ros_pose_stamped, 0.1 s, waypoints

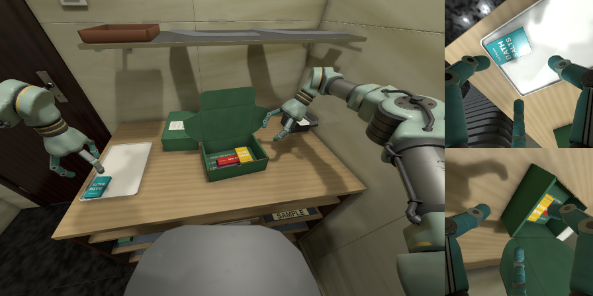R 614 -218 130, -16 49 -86, -25 82 51, 86, tips 0 -51 146, 44 26 146, -44 25 146. L 442 458 119, 0 -1 -100, 99 15 0, 88, tips 0 52 146, 45 -26 147, -45 -26 147. Base. Head 0 43. Camera 109 1 518, 73 0 -69, 0 -100 0
right_pose: {position: {x: 0.6138, y: -0.2182, z: 0.1296}, orientation: {x: 0.143, y: -0.953, z: -0.263, w: 0.042}}
right_gripper: {position: 0.0860}
right_thumb: {thumb_x: 0.0000, thumb_y: -0.0513, thumb_z: 0.1463}
right_index: {index_x: 0.0440, index_y: 0.0258, index_z: 0.1463}
right_middle: {middle_x: -0.0439, middle_y: 0.0254, middle_z: 0.1464}
left_pose: {position: {x: 0.4416, y: 0.4585, z: 0.1188}, orientation: {x: 0.653, y: 0.758, z: -0.002, w: 0.003}}
left_gripper: {position: 0.0878}
left_thumb: {thumb_x: 0.0000, thumb_y: 0.0523, thumb_z: 0.1464}
left_index: {index_x: 0.0446, index_y: -0.0258, index_z: 0.1466}
left_middle: {middle_x: -0.0449, middle_y: -0.0260, middle_z: 0.1466}
base: {forward: 0.0000, left: 0.0000, turn_left: 0.000}
head: {pan: 0.001, tilt: 0.751}

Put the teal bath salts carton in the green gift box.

right_pose: {position: {x: 0.6140, y: -0.2190, z: 0.1294}, orientation: {x: 0.143, y: -0.954, z: -0.261, w: 0.041}}
right_gripper: {position: 0.0869}
right_thumb: {thumb_x: 0.0000, thumb_y: -0.0513, thumb_z: 0.1458}
right_index: {index_x: 0.0439, index_y: 0.0259, index_z: 0.1462}
right_middle: {middle_x: -0.0441, middle_y: 0.0254, middle_z: 0.1464}
left_pose: {position: {x: 0.4380, y: 0.4846, z: 0.0708}, orientation: {x: 0.680, y: 0.733, z: 0.000, w: 0.000}}
left_gripper: {position: 0.0889}
left_thumb: {thumb_x: 0.0000, thumb_y: 0.0539, thumb_z: 0.1464}
left_index: {index_x: 0.0445, index_y: -0.0260, index_z: 0.1464}
left_middle: {middle_x: -0.0444, middle_y: -0.0259, middle_z: 0.1464}
base: {forward: 0.0002, left: 0.0004, turn_left: 0.000}
head: {pan: -0.006, tilt: 0.751}
